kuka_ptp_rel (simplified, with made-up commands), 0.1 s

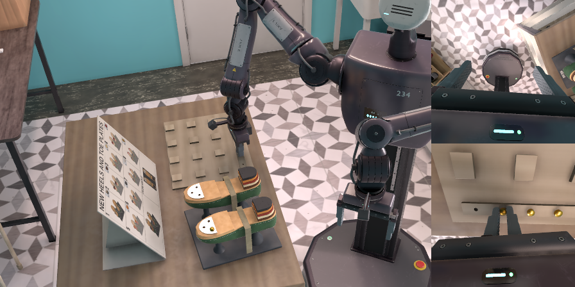R joints 32 130 -91 131 -31 -1 -41, 123 -483 853, 0 1 -100, -76 -66 0, 12. L joints 130 9 -118 83 -75 42 160, 510 35 1109, 0 0 -100, 0 -100 0, 110. Torso joints 730. Base. Camera 1447 171 2241, -64 -36 -67, -43 90 -8

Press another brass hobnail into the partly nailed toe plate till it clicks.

R: PTP_REL {A1 -0.01, A2 1.41, A3 0.86, A4 0.73, A5 -0.62, A6 0.87, A7 0.14}
R: GRIP(0.0)
